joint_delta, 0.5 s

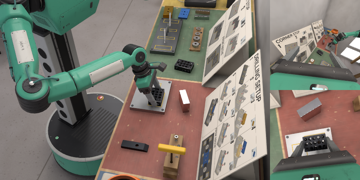R joints 70 35 -86 107 -126 74 53, 595 -87 35, 35 14 -93, 37 -93 0, 77. L joints 5 46 42 121 -78 85 -24, 468 434 331, 66 -68 -33, -71 -70 2, 110. Torso joints 689. Base. Camera 1074 -786 886, -46 55 -69, 80 59 -7

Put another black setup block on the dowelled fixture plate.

R509500503509503515504513
